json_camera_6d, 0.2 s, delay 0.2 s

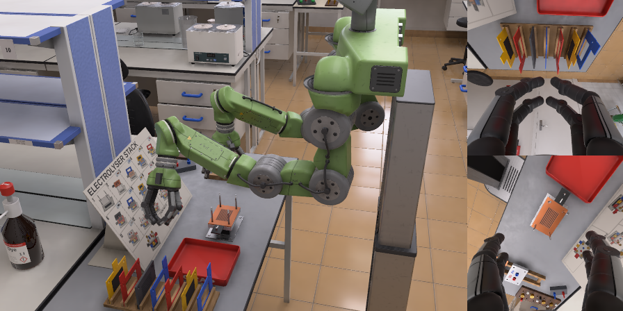R -25 47 1696, 1 88 47, -96 15 -24, 126, tips 18 -74 147, 18 74 147, -18 74 147, -18 -74 146. L -209 184 1402, -11 99 -4, 96 10 -25, 9, tips 18 16 146, 18 -9 145, -18 -9 145, -18 9 145. Base. Camera 1076, -4 -88 -48
{"right": {"position": [-0.025, 0.047, 1.696], "rotation": [0.285, 0.450, -0.847, -0.958, 0.147, -0.245], "gripper": 0.126, "thumb": [0.018, -0.074, 0.147], "index": [0.018, 0.074, 0.147], "middle": [-0.018, 0.074, 0.147], "ring": [-0.018, -0.074, 0.146]}, "left": {"position": [-0.209, 0.184, 1.402], "rotation": [0.246, 0.066, 0.967, 0.963, 0.100, -0.252], "gripper": 0.009, "thumb": [0.018, 0.016, 0.146], "index": [0.018, -0.009, 0.145], "middle": [-0.018, -0.009, 0.145], "ring": [-0.018, 0.009, 0.145]}, "base": [0.000, 0.000, 0.000]}

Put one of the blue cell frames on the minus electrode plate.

{"right": {"position": [-0.024, 0.041, 1.696], "rotation": [0.318, 0.444, -0.838, -0.948, 0.178, -0.265], "gripper": 0.126, "thumb": [0.018, -0.074, 0.147], "index": [0.018, 0.074, 0.147], "middle": [-0.018, 0.074, 0.147], "ring": [-0.018, -0.074, 0.146]}, "left": {"position": [-0.210, 0.184, 1.402], "rotation": [0.246, 0.065, 0.967, 0.963, 0.100, -0.251], "gripper": 0.016, "thumb": [0.018, 0.016, 0.147], "index": [0.018, -0.016, 0.147], "middle": [-0.018, -0.016, 0.147], "ring": [-0.018, 0.016, 0.147]}, "base": [0.000, 0.000, 0.000]}
